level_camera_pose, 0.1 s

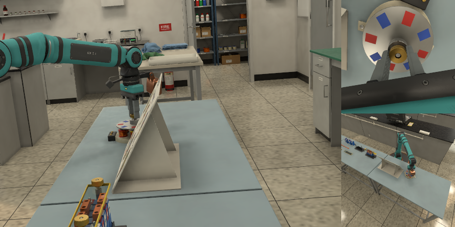R -173 395 1695, 0 100 0, -53 0 85, 31. Base. Camera 488, -2 23 97, 100 8 0
R457599674500600500447500585031 B500500500

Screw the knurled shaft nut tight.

R457599674500600500505500600000
